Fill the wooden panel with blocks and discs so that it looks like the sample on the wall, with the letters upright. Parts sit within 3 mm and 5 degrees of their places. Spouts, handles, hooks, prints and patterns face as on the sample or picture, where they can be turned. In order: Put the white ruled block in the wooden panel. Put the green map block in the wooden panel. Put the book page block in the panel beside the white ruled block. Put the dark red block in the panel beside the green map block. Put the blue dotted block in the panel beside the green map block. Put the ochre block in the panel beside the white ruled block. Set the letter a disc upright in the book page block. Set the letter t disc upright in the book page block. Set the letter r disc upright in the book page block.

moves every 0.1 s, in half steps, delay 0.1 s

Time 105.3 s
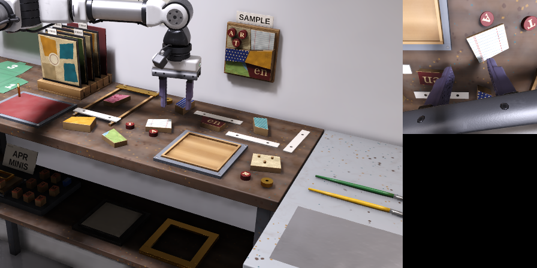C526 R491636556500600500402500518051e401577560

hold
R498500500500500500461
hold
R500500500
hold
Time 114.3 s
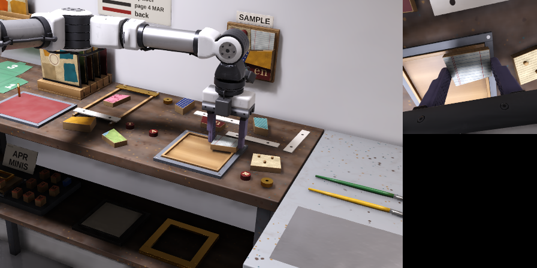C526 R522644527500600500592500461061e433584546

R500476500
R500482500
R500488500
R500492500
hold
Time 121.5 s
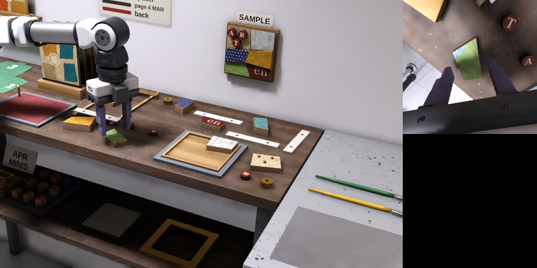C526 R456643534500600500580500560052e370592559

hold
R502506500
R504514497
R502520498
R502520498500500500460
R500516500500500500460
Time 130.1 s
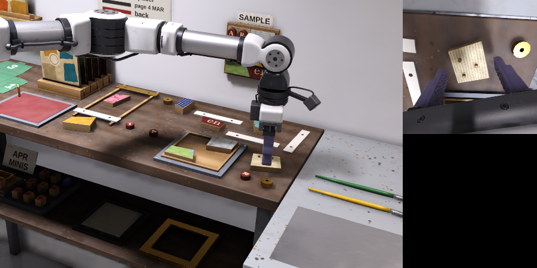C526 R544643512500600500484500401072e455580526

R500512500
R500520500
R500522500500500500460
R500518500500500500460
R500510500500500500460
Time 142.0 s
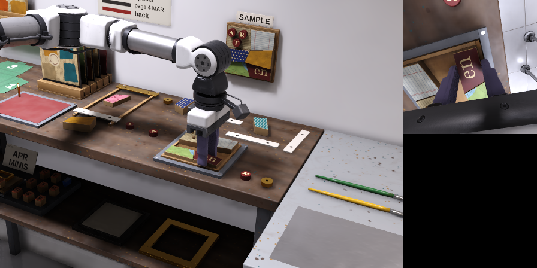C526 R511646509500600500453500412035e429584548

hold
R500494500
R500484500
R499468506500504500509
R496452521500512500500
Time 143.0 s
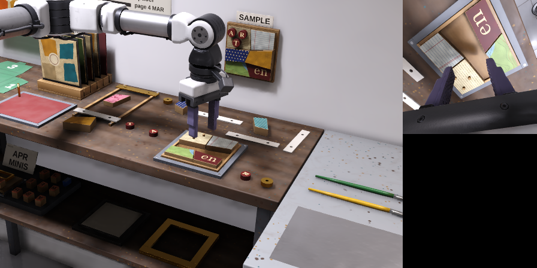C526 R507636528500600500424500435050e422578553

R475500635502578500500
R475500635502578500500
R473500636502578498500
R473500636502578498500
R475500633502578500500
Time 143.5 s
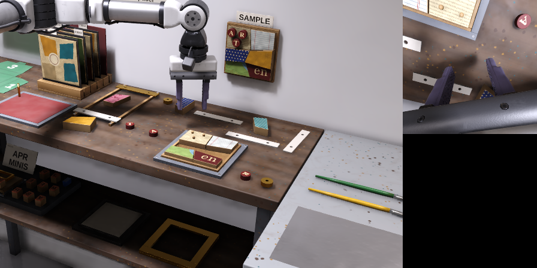C526 R500636561500600499400500496050e410576557

R480506618504570499500
R485520592502556500500
R489528561502536500500
R495528529502518500500
R500520508502506500500
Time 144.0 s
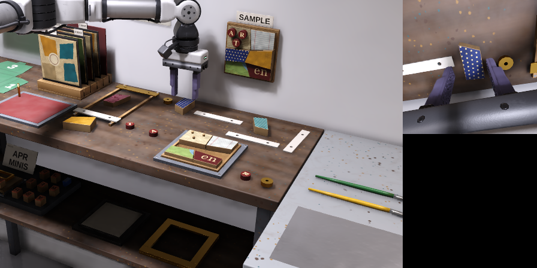C526 R495640585500600499409500542050e409577558

hold
hold
hold
R498504502
R498510502
R498516502
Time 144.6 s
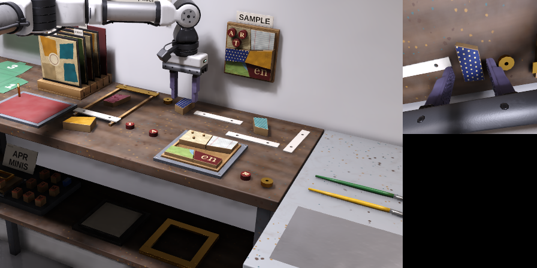C526 R495642585500600500410500543050e409578558

R500518500500502500460
R500514500500502500460
R500508500500500500460
hold
R500502500500500500460
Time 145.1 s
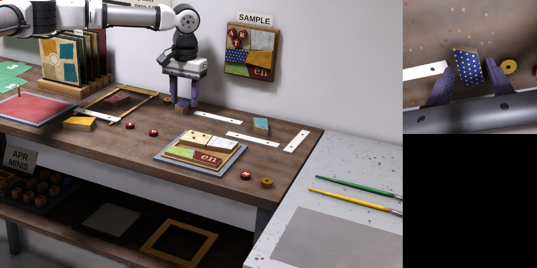C526 R495646585500600500410500544043e409580558

R500500500500500500490
R500500500500500500490
R500500500500500500490
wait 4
R500490500
R500478498500498500500
R500454490500492500500
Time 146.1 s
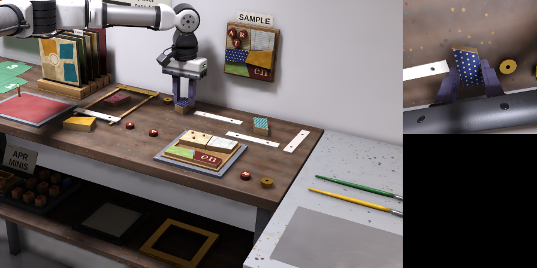C526 R495645585500600500410500543032e409580558

R500442478500484500500
R503448451498462500500e491486504
R504468424498442500500e489494504
R508488403498426500500e488504502
R506496395498420502500e496502501
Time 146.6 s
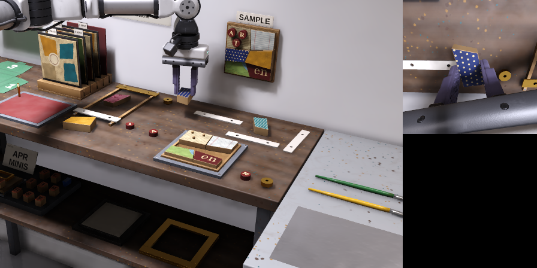C526 R496634574500600500401500514032e407576559

R507500391496416501500
R507502391498414500500
R508500393498414500500
R508500393498416500500
R508502393496416501500
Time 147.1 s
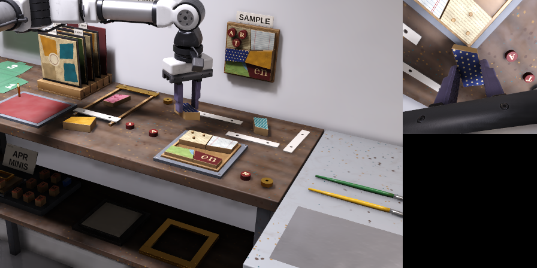C526 R498634547500600501416500445032e408576558

R506502395498418500500
R505504409498428500500
R505508430498444500500e523512492
R502516459498466500500e517518493
R503518483498484500500
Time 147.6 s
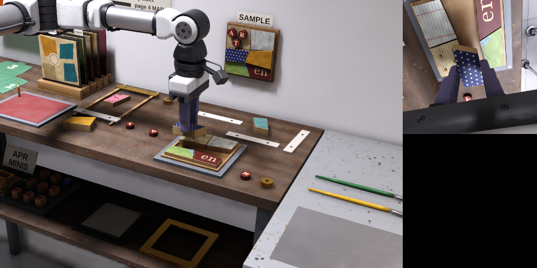C526 R500635525500600500461500408032e414577556

R501512496
hold
hold
hold
R498502502
R499506504500502500500
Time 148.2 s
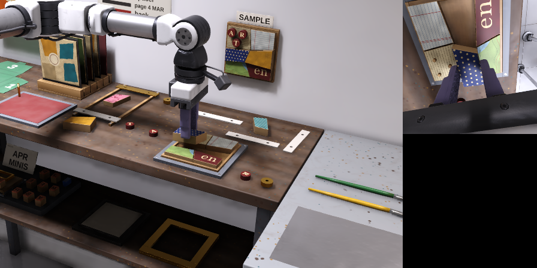C526 R500637524500600500465500406032e415579556

R499510504
R500514502
R500518500
R500520500
R500518500
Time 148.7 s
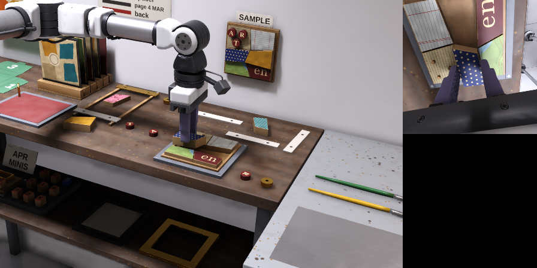C526 R500641525500600500464500407032e415581556

R500514500
R498510500
R498506500
R498506500
hold
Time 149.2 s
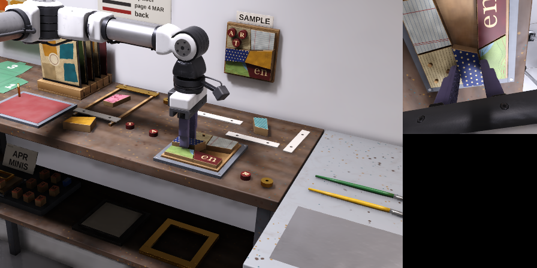C526 R500644525500600500464500407032e414582556

R500504500
hold
hold
R500502500500500500510
R500502500500500500506
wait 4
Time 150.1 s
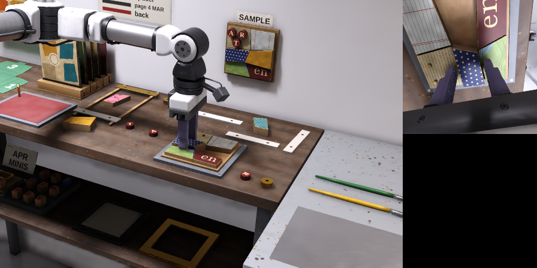C526 R500644525500600500464500407042e414582556

R500494500
R498482500
R483468507500498500520
R458460516500494500500
R426466530500490500500
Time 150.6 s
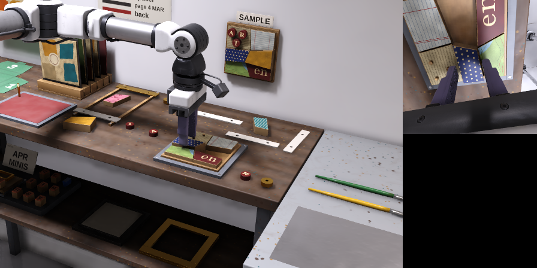C526 R499641525500600500464500407038e413581556

R396480542500488500500
R375494550500484502500e372506523
R367500552500484502500e356506515
R367502552500484500500e354502504
R365502552500484502500e352500492
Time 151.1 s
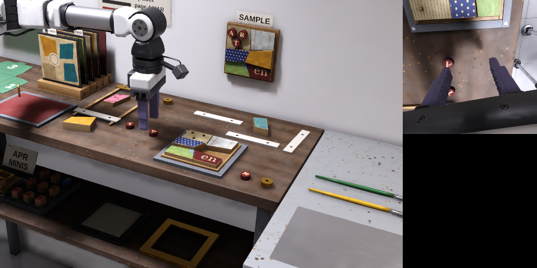C526 R473636535501600500475500403058e386580561

R367502552500482502500
R368500554500482502500
R381508547500484502500
R402518539500488502500
R435528525
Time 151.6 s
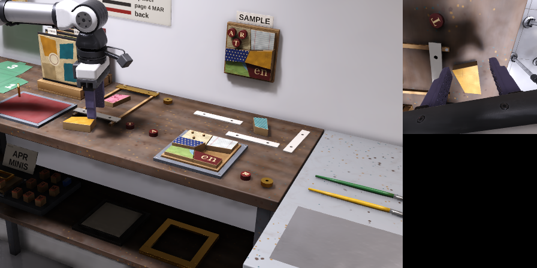C526 R441637547501600500489500401058e350579555

R468528514498496500500
R491520506
R500510502
hold
hold
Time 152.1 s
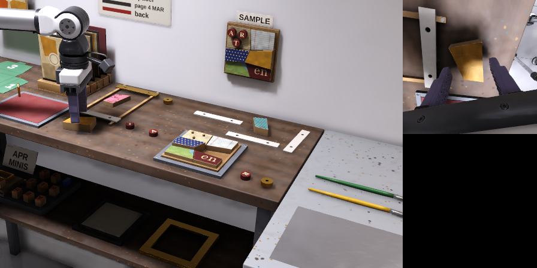C526 R432642551500600500493500400058e341581551

hold
R498504498
R496510499
R498514498
R500516500502502500460
R500512500502502500460
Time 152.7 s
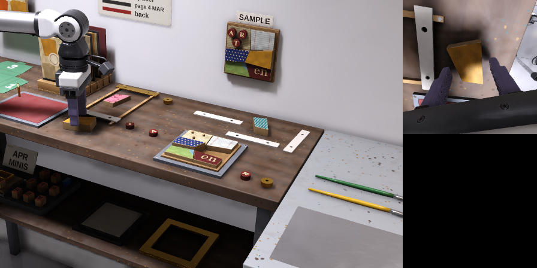C526 R432644550500600500493500400058e341582551

R500506500500500500460
R500502500500500500460
R500502500500500500460
R500502500500500500490
R500502500500500500490
R500502500500500500490
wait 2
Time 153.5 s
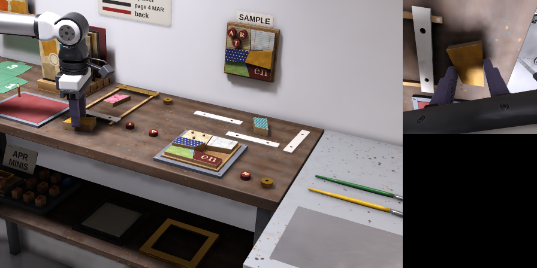C526 R432645550500600501492501400041e341583551

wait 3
R500492500
R502480500e502498502
R509458496
R522444490498502500500
R553450478500506500500
R583470466500510500500
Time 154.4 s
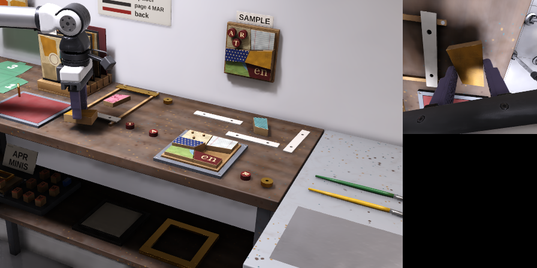C526 R434638550500600500492500400041e343580552

R608488457500512500500
R619496453500514500500e633500536
R625498450500514500500e641502526
R625500450500514500500e641506514
R625498452500514498500
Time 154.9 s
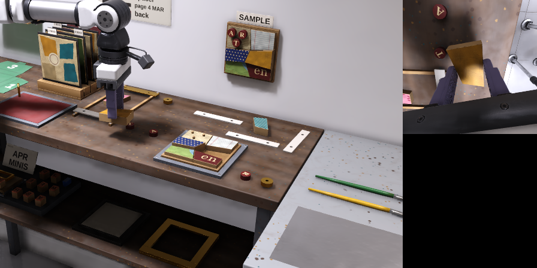C526 R459634540499600500482500402041e372578561

R623502450500514498500
R623500450500514498500
R623500450500514498500
R623500452500514498500
R619500453500514498500
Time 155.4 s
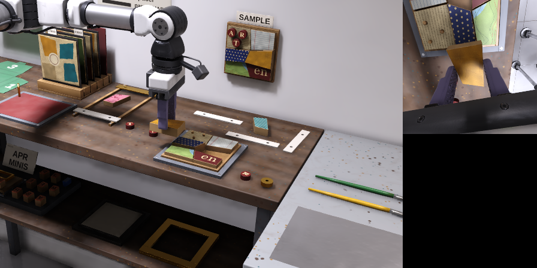C526 R490634527499600500470500405041e406577559

R602504460500512498500
R579508468500510498500
R546514485
R521518494
R504514501
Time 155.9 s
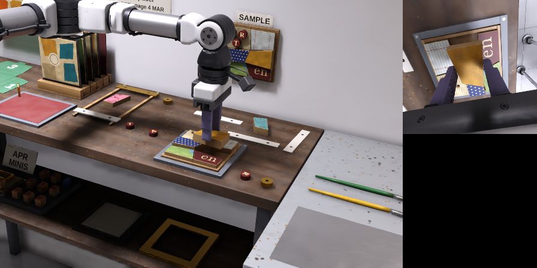C526 R513636518500600500461500408041e428577550

hold
hold
hold
R500502502
R500506502e500508500
R502512502e504514497
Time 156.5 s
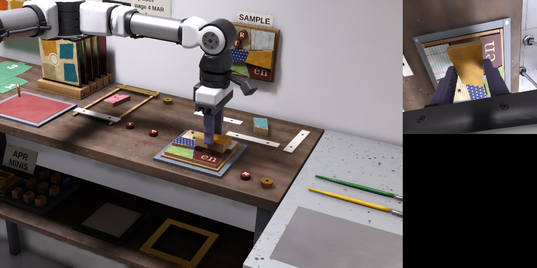C526 R514637519500600500461500408041e428578549

R502514500
R500516500
R498520500
R500518500
R500516500
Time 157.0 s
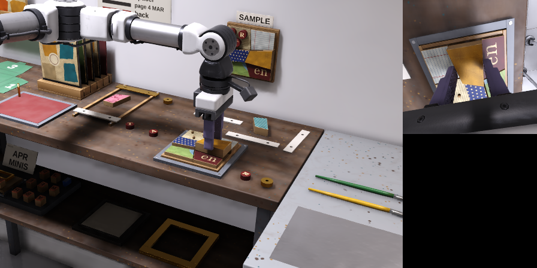C526 R514641519500600500461500408041e428580549

R500512500
R500510500
hold
hold
hold
